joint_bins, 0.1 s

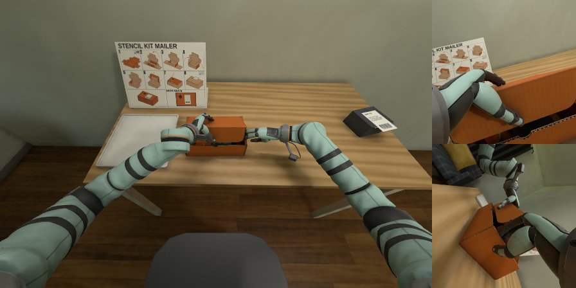R joints 29 41 -20 94 121 -61 -64, 511 -134 861, 34 50 -80, 2 84 54, 20, tips 12 23 105, 18 56 105, 4 56 105. L joints 41 30 -41 113 29 -74 103, 529 13 898, 27 -56 -78, -96 -13 -23, 76, tips 12 5 104, 17 -81 106, 5 -87 104. Torso joints 224. Base. Head 0 46. Camera 146 0 1337, 58 0 -81, 0 -100 0

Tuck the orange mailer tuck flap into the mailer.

128 128 128 128 128 128 128 16 128 128 128 128 128 128 128 128 128 128 128 128 128 128 128 128 189 128 129 127 128 128 128 128 128 128 128 128 128 128 128 128
